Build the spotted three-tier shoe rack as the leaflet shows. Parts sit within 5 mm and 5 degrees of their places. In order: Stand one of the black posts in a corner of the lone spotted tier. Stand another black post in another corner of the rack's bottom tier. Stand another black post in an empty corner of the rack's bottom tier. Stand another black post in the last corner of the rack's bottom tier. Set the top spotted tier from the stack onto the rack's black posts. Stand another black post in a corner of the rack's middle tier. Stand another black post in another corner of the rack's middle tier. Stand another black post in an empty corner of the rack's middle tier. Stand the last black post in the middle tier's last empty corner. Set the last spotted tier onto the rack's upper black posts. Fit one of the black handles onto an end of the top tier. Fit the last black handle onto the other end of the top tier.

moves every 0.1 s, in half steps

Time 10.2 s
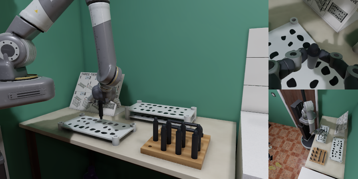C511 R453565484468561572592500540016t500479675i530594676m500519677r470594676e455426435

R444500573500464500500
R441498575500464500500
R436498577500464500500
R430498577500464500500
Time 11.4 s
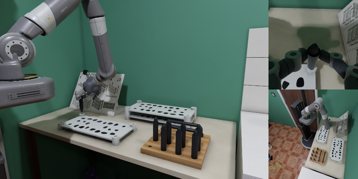C511 R418566521433561541553500585016t500479675i530594676m500519677r470594676e445430466

hold
hold
R501506496506500502500
R501514496509500503500
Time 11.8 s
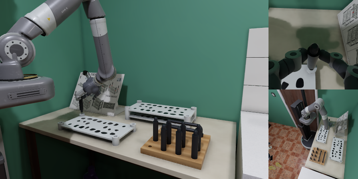C511 R418567521432560543553498585016t500479675i530594676m500519677r470594676e447431465

R503524497
R503528499
R500526500
R500522500t500512496m500482493
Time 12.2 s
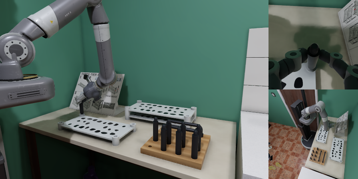C511 R418573520432559544553498585016t500479675i530594676m500519677r470594676e452437467

R500514500t500504499m500494498
R500506500t500499500m500501500
Rt500498500m500502500
R501502498500500500500t500497500m500503500
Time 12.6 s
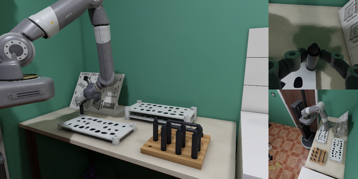C511 R418574520432559544553497585021t500477676i530594676m500521677r470594676e453438467

Rt500496500m500503500
Rt500493500i500514493m500506500r500514493
Ri500517491r500517491
Ri500521488r500521488
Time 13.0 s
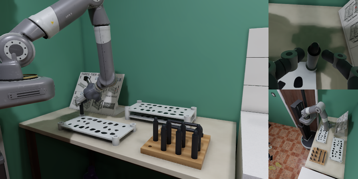C511 R418575520432558544553498585032t500471676i530608669m500527677r470608669e453439467

R503496499i500514491m500502500r500514491
R508488494i500512491r500512491
R520480486500498500500i500508493r500508493
R541468474500494500500
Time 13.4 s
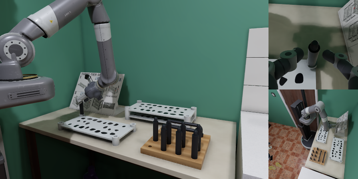C511 R421571518432559543552497585035t500470676i530622659m500528678r470622659e452437465

R558462463501486498500
R564468457503474499500i500502499r500502499
R566478453501466498500
R561488454501462498500
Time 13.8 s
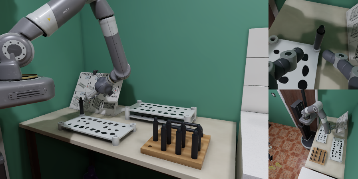C511 R436565508426560530534495594035t500470676i530625657m500528678r470625657e453434460

R554494456501462498500e515520505
R548498456501462498500
R543498456501460498500
R543496456501460498500
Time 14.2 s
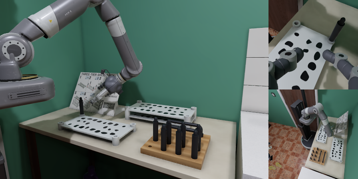C511 R446564497421561508505494600035t500470676i530625657m500528678r470625657e457438460

R542496454501460498500
R540496453499460496500
R540496453499462497500
R538496452501462498500
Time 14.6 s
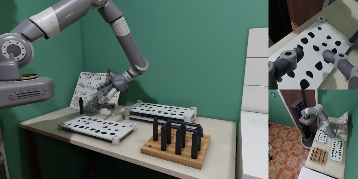C511 R455563486424563486477494597035t500470676i530625657m500528678r470625657e459441460

R539496450501460498500
R539494450499460497500
R538494452499462497500
R538492452499462497500e493500513
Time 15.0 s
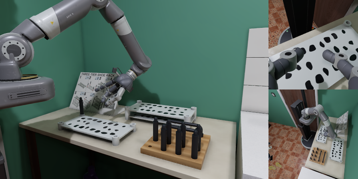C511 R464561474432565465450494586035t500470676i530625657m500528678r470625657e460441461

R540492453499460497500
R540492453501460498500
R540492453500460500500
R540492453499460497500
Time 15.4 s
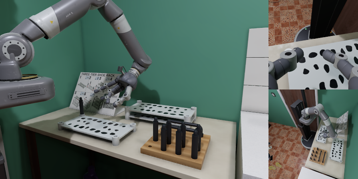C511 R474559463446565447427494568035t500470676i530625657m500528678r470625657e458440462

R540492455499462497500
R539492457499462497500
R540494459499462497500
R542494460499460497500
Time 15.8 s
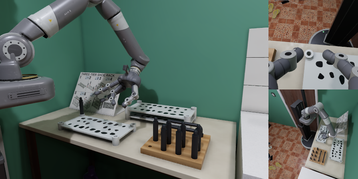C511 R484558453465566434410496544035t500470676i530625657m500528678r470625657e455437462

R541496462499460497500
R543496464499462497500
R544496467499462497500
R542498471499462497500
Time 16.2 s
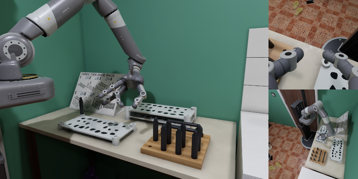C511 R493557445484566427402497519035t500470676i530625657m500528678r470625657e452434461

R542500472499462497500
R543502475499462497500
R544504478499462497500
R545506480500462500500
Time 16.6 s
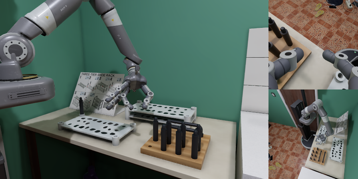C511 R504557439509565425401499487035t500470676i530625657m500528678r470625657e450431461

R546508485500462500500
R546512489499462497500
R547514493499462497500
R547518498501462498500
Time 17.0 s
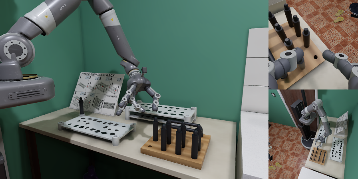C511 R516560437531565430409499459035t500470676i530625657m500528678r470625657e449431460

R548522502501462498500
R547528504501464498500
R545530505501468498500
R535528504501476498500
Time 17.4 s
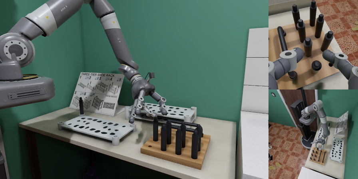C511 R526566438548565441423499437035t500470676i530625657m500528678r470625657e451433462

R523522502501486498500
R510512501
hold
hold
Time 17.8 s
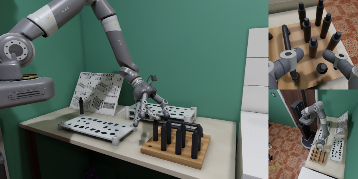C511 R528568438551564443425500434035t500470676i530625657m500528678r470625657e453435463

R505508491
R512520483
R520532475
R523536472500498500500t500504500m500497500
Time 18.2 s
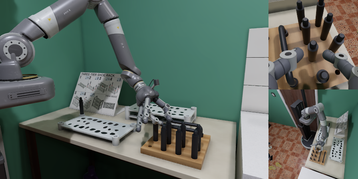C511 R532574434551564443425500434035t500470676i530625657m500528678r470625657e456438463

R520530475t500511500m500489500
R514522484t500508500m500493500
R507512492t500505499i500499501m500493498r500499501
Rt500499500i500500499m500501500r500500499
